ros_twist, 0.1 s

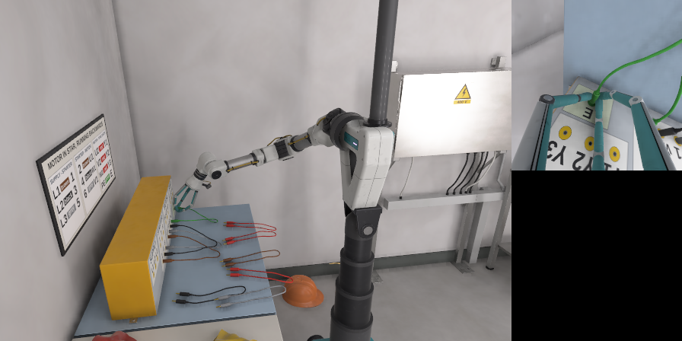R 706 -504 907, 58 -6 -81, 10 99 0, 7, tips 0 -16 198, 9 1 199, 3 4 196. Base. Camera 477 1030 1675, -10 -93 -36, -99 11 -3

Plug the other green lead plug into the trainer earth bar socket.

twist: {linear: {x: -0.036, y: -0.015, z: -0.003}, angular: {x: -0.05, y: -0.36, z: -0.02}}
gripper: {position: 0.007}
thumb: {thumb_x: 0.000, thumb_y: -0.023, thumb_z: 0.001}
index: {index_x: 0.012, index_y: 0.001, index_z: -0.008}
middle: {middle_x: -0.022, middle_y: 0.002, middle_z: 0.002}
cmd_vel: {linear: {x: 0.000, y: 0.000}, angular: {z: 0.00}}
